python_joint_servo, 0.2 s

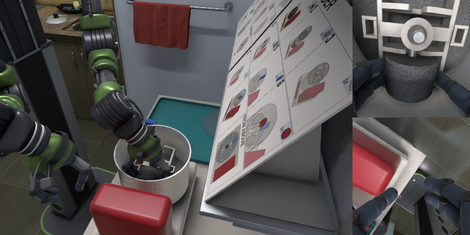R joints 38 -4 127 43 -110 118, 386 -368 1082, 0 0 -100, -71 -71 0, 35, tips 0 -27 145, 12 25 146, -12 25 146. L joints -51 26 69 -35 -74 -117, 490 -194 966, 0 0 -100, 99 13 0, 61, tips 0 38 145, 12 -40 147, -12 -40 147. Torso joints 784. Base. Camera 729 -591 1556, -28 72 -63, 93 36 0
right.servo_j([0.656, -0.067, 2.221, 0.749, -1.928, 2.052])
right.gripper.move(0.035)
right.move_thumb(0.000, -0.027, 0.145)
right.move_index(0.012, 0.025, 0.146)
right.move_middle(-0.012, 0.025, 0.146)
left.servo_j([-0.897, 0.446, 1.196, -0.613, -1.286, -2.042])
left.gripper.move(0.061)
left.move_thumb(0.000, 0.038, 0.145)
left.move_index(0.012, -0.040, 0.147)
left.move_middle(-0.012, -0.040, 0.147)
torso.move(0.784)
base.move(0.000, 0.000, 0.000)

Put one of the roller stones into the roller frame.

right.move_thumb(0.000, -0.026, 0.145)
left.servo_j([-0.897, 0.447, 1.194, -0.614, -1.284, -2.041])
left.gripper.move(0.056)
left.move_thumb(0.000, 0.039, 0.145)
left.move_index(0.012, -0.041, 0.147)
left.move_middle(-0.012, -0.041, 0.147)
